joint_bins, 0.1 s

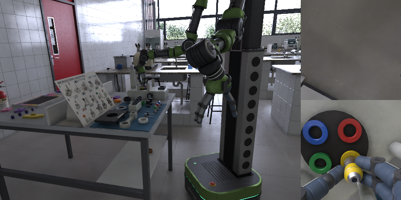R joints 21 8 79 -30 -65 -121, 499 -426 121, -2 6 -100, -31 95 7, 12, tips 0 -14 145, 12 14 146, -12 15 147. L joints 41 33 50 -27 -113 -45, 442 593 175, 0 0 -100, -100 0 0, 126, tips 0 75 145, 12 -74 147, -12 -74 147. Torso joints 819. Base. Camera 840 1204 438, -23 -93 -27, -97 25 -4

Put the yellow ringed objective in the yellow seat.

128 128 129 128 128 128 0 128 128 128 128 128 128 128 128 128 128 128 128 128 128 128 255 128 128 128 128 128 128 128 128 128 128 128 128 128
